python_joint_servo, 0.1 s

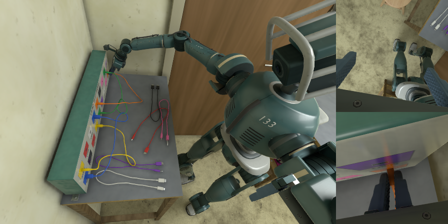R joints 83 76 -100 60 98 -46 -4, 512 -654 65, 46 -12 -88, -25 -97 1, 10. L joints 158 52 -118 98 -47 112 -135, 340 279 445, 0 0 -100, 0 -100 0, 110. Torso joints 414. Base. Camera 560 214 740, -33 -56 -76, -93 34 15
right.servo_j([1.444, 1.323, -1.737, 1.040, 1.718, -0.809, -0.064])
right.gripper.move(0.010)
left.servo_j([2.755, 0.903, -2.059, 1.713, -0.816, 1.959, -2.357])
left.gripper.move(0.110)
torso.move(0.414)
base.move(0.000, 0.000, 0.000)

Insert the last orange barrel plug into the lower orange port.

right.servo_j([1.444, 1.326, -1.738, 1.047, 1.714, -0.808, -0.057])
right.gripper.move(0.020)
